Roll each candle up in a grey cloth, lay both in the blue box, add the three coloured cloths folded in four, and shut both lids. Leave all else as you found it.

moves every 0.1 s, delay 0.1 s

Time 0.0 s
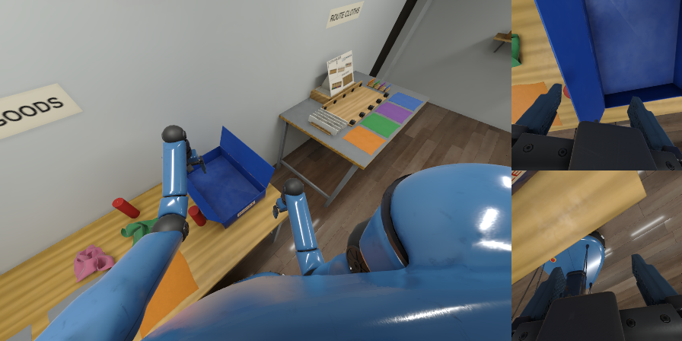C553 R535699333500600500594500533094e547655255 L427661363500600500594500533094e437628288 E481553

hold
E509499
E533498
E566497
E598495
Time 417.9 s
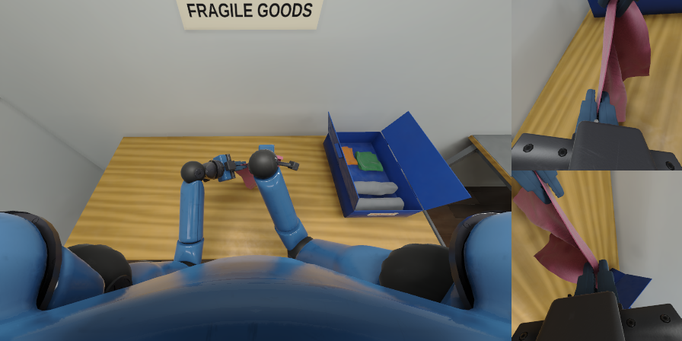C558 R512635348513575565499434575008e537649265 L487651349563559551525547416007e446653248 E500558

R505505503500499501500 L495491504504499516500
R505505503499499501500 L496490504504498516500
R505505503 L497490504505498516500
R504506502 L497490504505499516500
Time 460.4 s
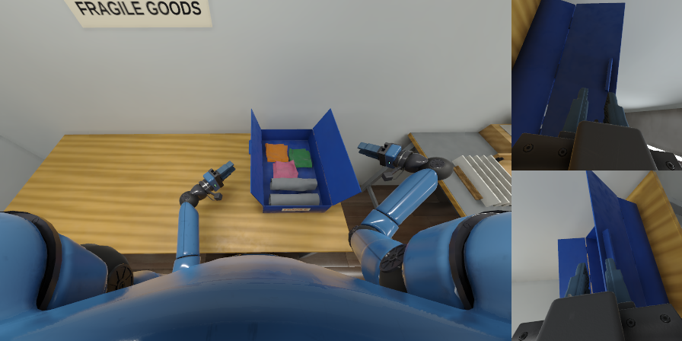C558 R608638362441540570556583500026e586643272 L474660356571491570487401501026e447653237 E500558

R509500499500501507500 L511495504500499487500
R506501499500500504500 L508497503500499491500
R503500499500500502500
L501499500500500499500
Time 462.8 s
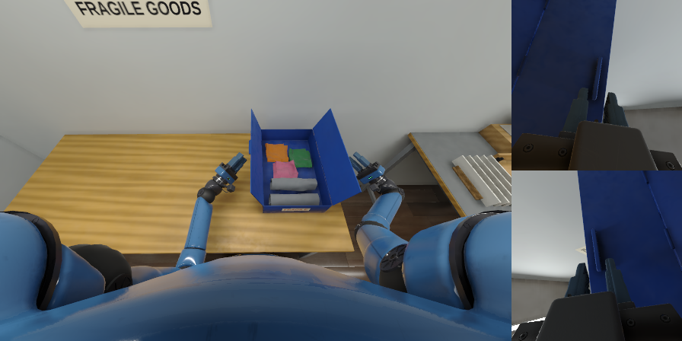C558 R607654365433476570466594500026e590640275 L486654364566476571465406500026e446653243 E500558

R486495514 L513495514
R488495513 L512494513
R490497510 L510496510
R493498506 L507497507
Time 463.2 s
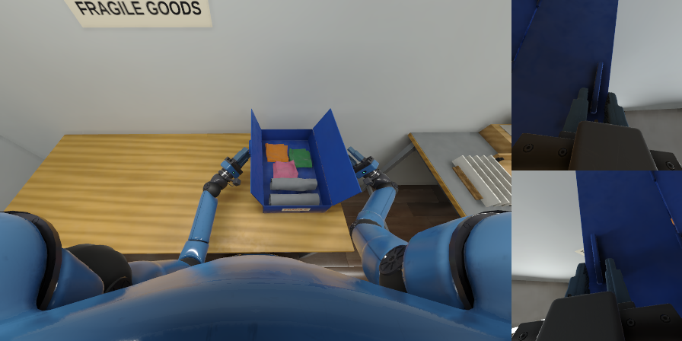C558 R601652371433476570466594500026e587640276 L492652370566476571465406500026e446653249 E500558

R496498503
hold
L500500500
hold
hold
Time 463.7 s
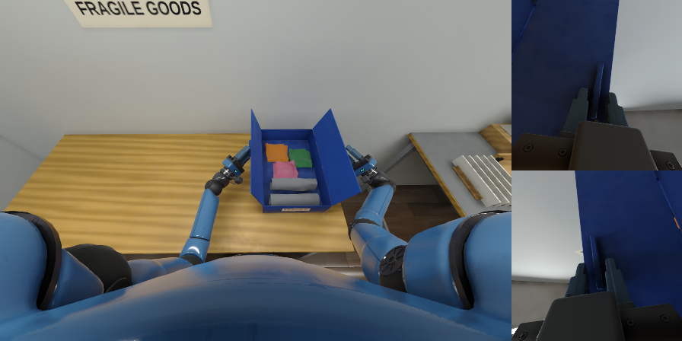C558 R600652373433476570466594500026e586641277 L493652371566476571466406500026e447653251 E500558

hold
hold
R501500499
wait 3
R499499501500499500494 L500499500501500500494
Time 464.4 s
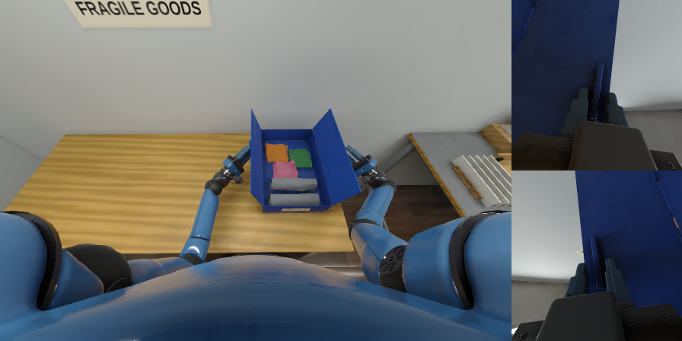C558 R600652372433476570466594500026e586641277 L493652371566476571466406500026e447653251 E500558

hold
R499499500
hold
L500500500500500500494
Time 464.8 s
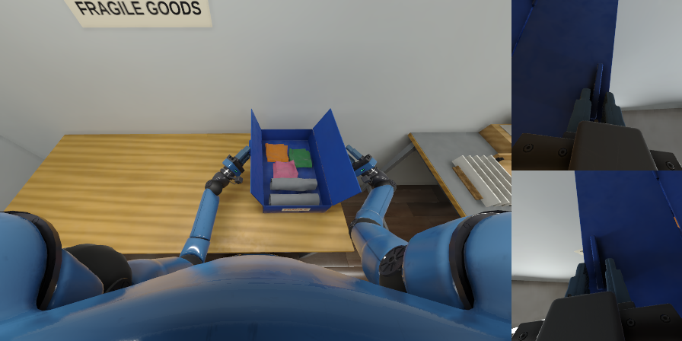C558 R600652372433476570466594500024e587640277 L493652371566475571466406499020e447653251 E500558

R500499500499500501494
L500500499500500500496
R500500500500500500495
L500499500500500500497
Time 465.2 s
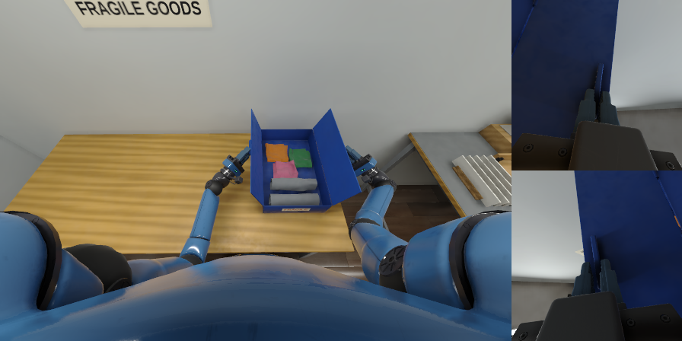C558 R600652373433476570465594499009e586640277 L493652371566475571466406499009e447653251 E500558

R500499499500500500497
hold
hold
L499499500500500500497
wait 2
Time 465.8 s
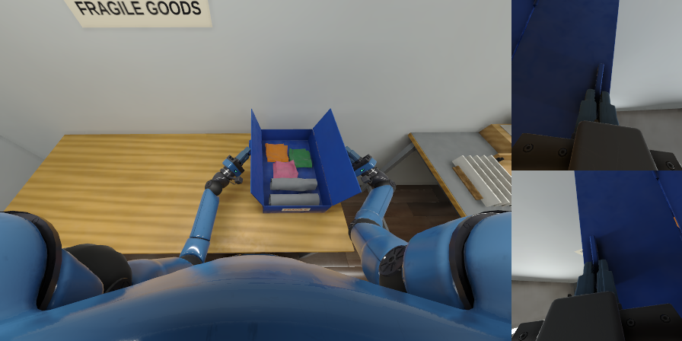C558 R600652372433476570466594500008e586641277 L493652371566476571466406500008e447653251 E500558

hold
L500498500
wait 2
R497497499499500497500
R494494498499500494500
R490493498500500491500
R487492499500500488500
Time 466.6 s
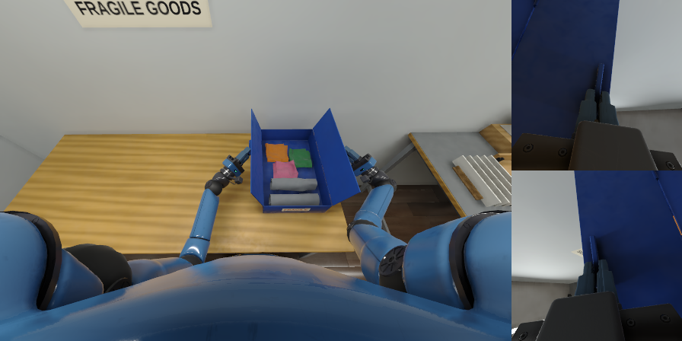C558 R598651372432479570471596500008e585642275 L493652371566476571466406500008e447653250 E500558

R483492499499499486500
R482493499500499485500
R481494499500500484500
R480495499500500484500
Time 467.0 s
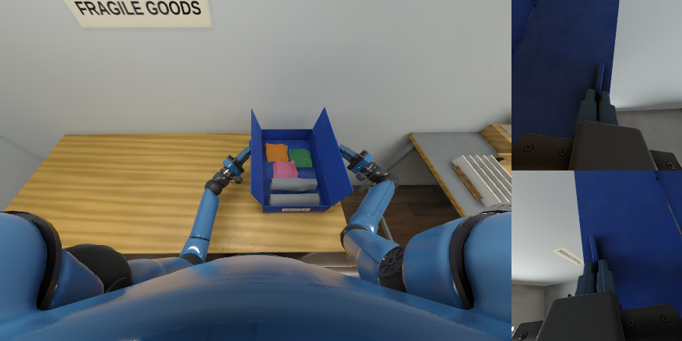C558 R591649372429494570491600500007e580645272 L493652371566476571466406500008e447653251 E500558

R479496499500500484500
R478498499500500484500
R478499499499499484500
R479500499499499484500
